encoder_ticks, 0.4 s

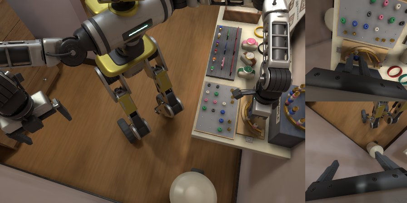R joints 36 116 -8 120 -56 104 -156, 252 -392 272, 0 0 -100, 0 100 0, 110. L joints 106 33 -115 81 -74 77 -98, 519 189 84, 0 0 -100, -63 78 0, 17. Torso joints 354. Base. Camera 627 -238 812, -43 20 -88, 56 82 -9
2454,3363,1957,3417,1410,3226,279,110,3256,2422,740,2971,1210,2923,935,17,354,0,0,2048

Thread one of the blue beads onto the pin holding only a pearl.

2455,3363,1957,3417,1410,3226,279,110,3226,2419,733,2971,1191,2894,940,14,354,0,0,2048
